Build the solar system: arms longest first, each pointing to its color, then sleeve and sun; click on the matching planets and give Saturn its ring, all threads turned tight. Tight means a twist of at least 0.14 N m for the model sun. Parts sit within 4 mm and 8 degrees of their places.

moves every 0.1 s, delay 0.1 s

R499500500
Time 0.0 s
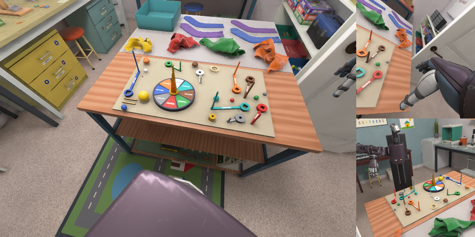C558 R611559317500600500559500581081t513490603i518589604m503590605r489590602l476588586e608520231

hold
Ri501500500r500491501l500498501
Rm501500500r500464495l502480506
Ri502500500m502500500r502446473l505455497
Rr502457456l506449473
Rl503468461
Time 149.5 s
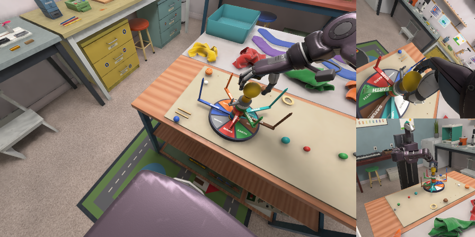C558 R563574326500600499402500522054t513506605i520573605m505572605r492533555l482533550e597536259

R499500499501494500500t500504500i500495500m500495500
R500501499500525499500t500504500m500495500
R500501499500547499500t500504500i500495500m500500501e520481469
R499501499500558499500t500501500i500499500m500499500
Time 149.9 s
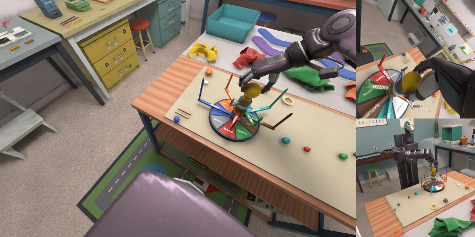C558 R563574326501600499410501543048t513509605i520569605m505569605r492533555l482533550e600533255

R499501499501557500500t500507500i499496500m500495499r500501499l500500499e507459471
R499501500501553500500t501514498i499492499m500491498r500500498l500500498
R499500500501549500500t501518498i499490499m500490498r500500497
R498500499500547500500l501500498
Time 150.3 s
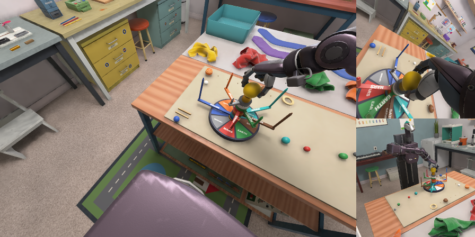C558 R563574326500600499463501593045t513511605i520568605m505568605r492534553l482533549e600516247

R498501499500546500500t501518497i499489499m500489498r500500498l501500498e478466504
R498501499500546500500r500500498e481481510
R499500500501551500500r500500498l500500498
R499500500500556500500
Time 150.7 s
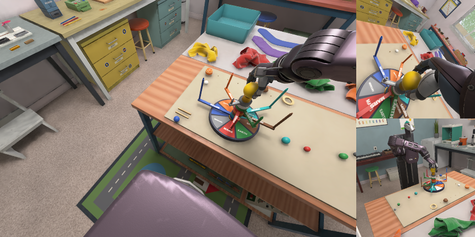C558 R563574326500600499527501596044t513511605i521568605m505568605r492533551l483533546e591506251

R498500500500558499500r499500498l500500498
R498500500500558499500
R498501499500559499500e451490531
R499500499500559500500m500491498r500501499l500501499e451494529
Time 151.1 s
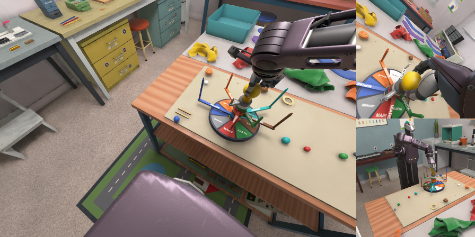C558 R563574326500600499588500547045t513510605i521567606m505567605r492533549l482533545e575502263

R499500499500559500500e445496527
R499501499500553500500e442497523
R498500500500533499500
R498500500500512500500i498491499r500501499l500501499e483498504
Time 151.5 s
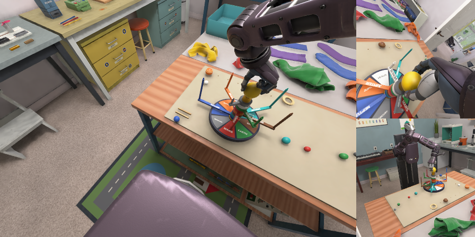C558 R563574326500600499598500480045t512510604i521567606m505568606r492534548l482534544e555501272

hold
hold
Rt503518498
Rt501509499i500496499m500495499
R499501499500496500500t499500500i500501500m500501500
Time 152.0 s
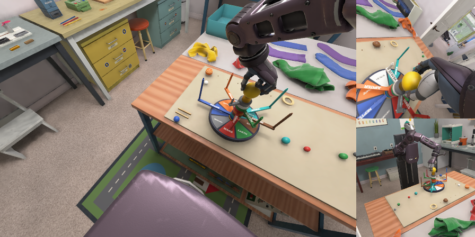C558 R563574326500600499598500478045t513510605i520568606m505568606r492535547l482535543e554501272

R499502499500478500500t499498500i500502500m500502500e523496490
R499502499500457500500t499496500i500504500m500504500e548499481
R500501499501444500500t500492500i500508500m500508500r500500502l500499502e557500473
R500500500501442501500i500508500m500508500r500499503l500498503
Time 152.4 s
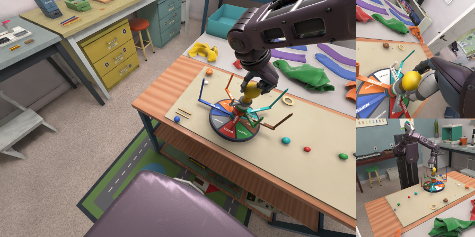C558 R563575326500600499599500517051t512507605i520571605m505571606r492535547l482535543e569501266

R498500500500441501500t501496500i500504500m500505500l500498505e553509469
R498501500500442500500m500501500r500499505e558522469
R500501500501442500500l500500502
R501501500500443500500l501500501
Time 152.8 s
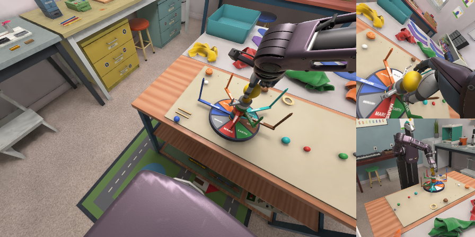C558 R563575326500600499555500583063t513502605i520577606m505577606r492534552l481533548e590508254

R499501500500445501500r500500502l501500501
R499501500500449501500
R499501501500452501500l500500501
R499501501500453500500r500500501l500500501e519545498
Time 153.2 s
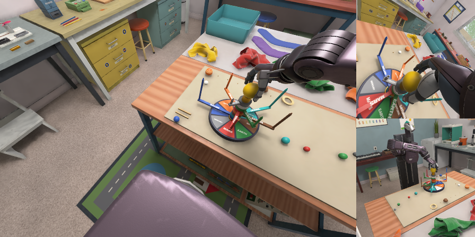C558 R563575326500600499484501599063t513502605i520577605m505577606r492533555l482533549e600518247

R499501500500452500500
R500502499500448500500
R499501500500443500500t500505500i500496500m500495500
R498501500500441500500e481519534
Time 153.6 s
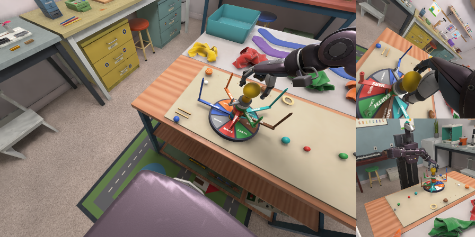C558 R563574326500600499425501566062t513502605i520577605m505577606r492533555l482533550e602535252

R498501500501446501500i500496500e475503536
R498500500501466501500t500504500i500496500m500495500
R498500500501491500500t500504500i500496500m500495500
R499501499500523499500t500504500i500495500m500495500
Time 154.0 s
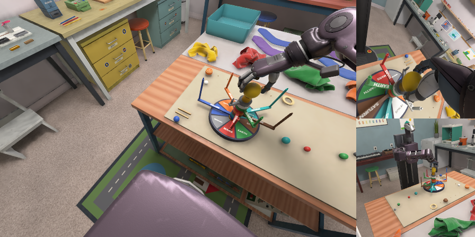C558 R563574326499600500401499512051t513507605i520571605m505571606r492533556l482533550e596536261

R500501499500545498500t500499500i500495500m500494500e521482467
R500500499500557499500i500495500m500499500
R499500499500558500500t500505500i499498500m500497499e509461470
R499501499501554500500t501512499i499495499m500493498r500500498l500500498
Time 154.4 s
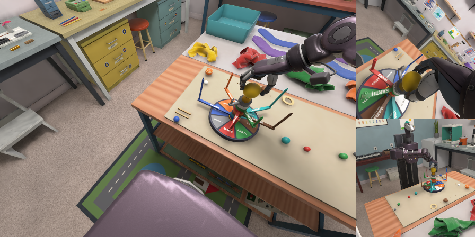C558 R563575326501600499425501566049t513507605i521568606m505569606r492533556l482533550e603527249

R499501499501550500500t501519498i499492499m500490498l501500498
R499500500501547500500i499490499m500490498r500500497
R499500500500546500500t501518497i499489499m500488497l501500498e478464504
R499500499500545500500r500500498e481480510
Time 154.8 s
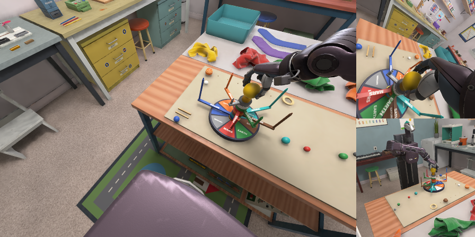C558 R563575326500600499484501599045t513510605i520568605m505568606r492533553l483533548e596510248

R499500499500550500500r500500498l500500498
R499500499500555499500t500517497r500500498l500500498
R499500500500558499500
R499500500500559499500r500500498l500500498e455485531
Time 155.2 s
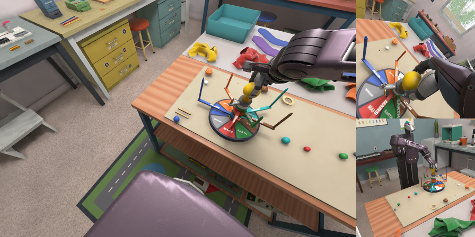C558 R563575326500600499552501585045t514510604i521568605m505568605r492533551l482533546e585505256

R499500499500559500500e447484530
R499500499500559499500
R499500498500559499500t499519497r500501499l500501499e449498527
R499501498500554499500t500514498i499493499m500492498e442496523
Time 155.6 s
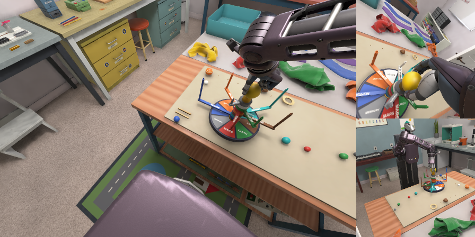C558 R563575326500600499598500519045t513510604i520567605m505567605r492533549l482533544e566502268

R498500499500535499500t500505500i500498500m500498500r499500500e455496514
R498501499500511500500t500499500i500502500m500501500r500499501l500499501
R499501498500480501500t500497500i500503500m500503500e520496491
R500501498500456501500t500495500i500504500m500504500e548498480
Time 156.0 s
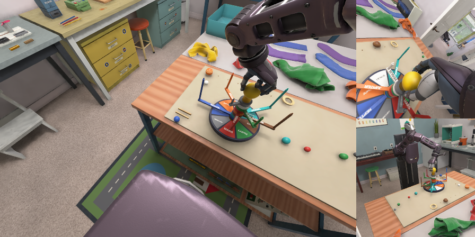C558 R563575326500600499598500481048t513508604i521569606m506569606r492533549l482533544e557501271

R500501499500443501500t500492500i499509500m500509500r500500503l500500502e557499473
R499501500501442501500t500495500i499507500m500507500l500500503
R498501500501441501500i499504500m500503500e552508469
R498501500500442500500t499500500r500500502e558523468
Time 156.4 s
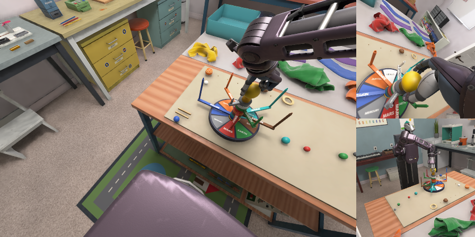C558 R563575326500600499584501555063t513502604i520577606m506577606r492533552l482533547e578502260

R500501500500442500500i500499500l500500501
R500501500500443500500r500500502l501500501
R499500499501446501500r500501502l501500503
R499501500500450501500r500500501l500500501
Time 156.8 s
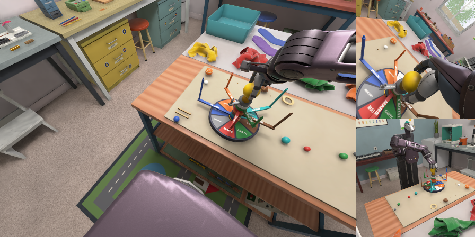C558 R562575326501600499518501598062t513502604i520576606m506576606r492533554l482533548e596512249

R499501501500452501500r500501501l500500501
R499501501500453501500e519544498
R500501500500452500500l500500501e515551504
R501502500500448500500
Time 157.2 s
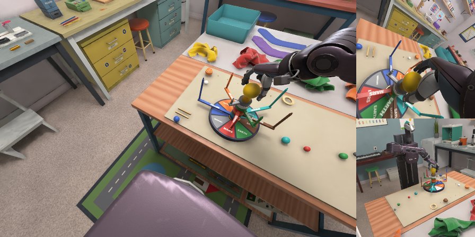C558 R563575326500600499454501589062t512502604i520576606m506576606r492534555l482533550e604528247

R499501500500443500500t500505500i500496500m500495500e491530525
R497501500501440500500e481514532
R497500500501445501500t500505500i500496500m500495500e475503534
R498500500501466501500t500505500i500496500m500495500
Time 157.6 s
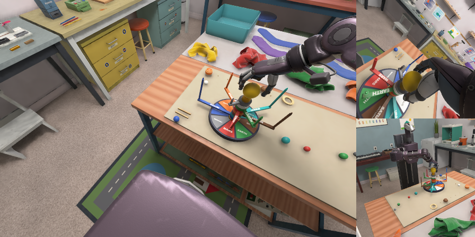C558 R563575326500600500405500531054t513506605i520573606m506572606r492534555l482533550e598537259

R499501500500492500500t500504500i500496500m500495500
R500501499500522498500t500499500i500496500m500495500
R499501499500545498500t500499500i500496500m500499500e520481469
R499500499500557499500t500501500i500500499m500499499
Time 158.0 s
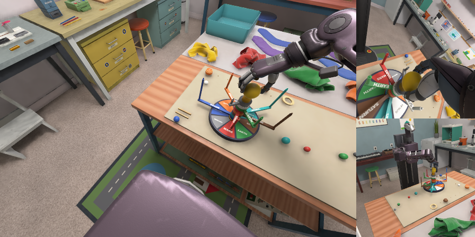C558 R563575326500600499405501532049t513507605i520569606m506569606r492534555l482533550e600534255

R500500499501558500500t500509500i500497500m500495499r499500499l500500499
R500501500501554500500t501516498i499494499m499491498r499500497l501500498e498455479
R499501500501549500500t501519497i499491499m499489497
R498500499501547500500t500517497i499491499l501500498
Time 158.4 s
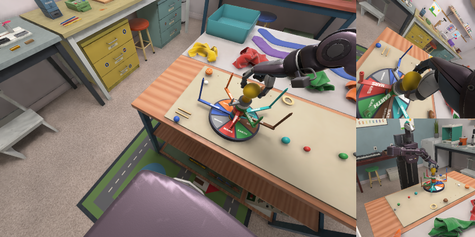C558 R563575326501600499454501589046t513510605i520568605m505568605r491534554l482533549e600518247

R499500499500546500500t500518497i499490499m500488498r500500498l501500498e480467504
R499500500500546501500r500500498e484483510
R499500500500550500500r500500498l500500498
R499500500501555500500r500500498l500500498
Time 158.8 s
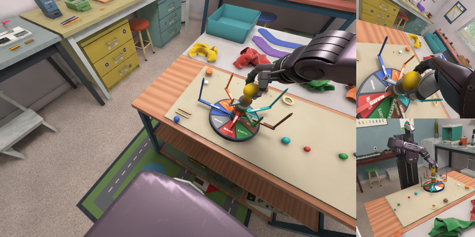C558 R563575326500600499516501599045t513511604i520568605m505568605r491534551l483533547e593508251

R499500500500558500500e463485529
R499500500500559500500t499518497r500501498l500501498e455485531
R499500499500559499500e448485531
R499500499500558499500e451493529
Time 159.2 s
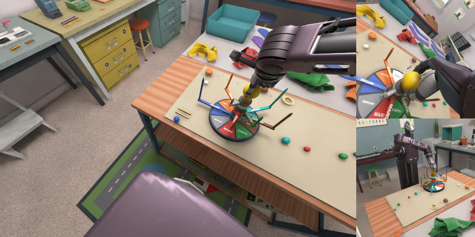C558 R563575326500600499582501557045t513510604i520567605m506567605r492534549l482533544e576503263

R499500499500558499500r500501498l500501499e447496527
R499500498500555500500e440495523
R498500499500535500500e455495514
R498499499500515500500
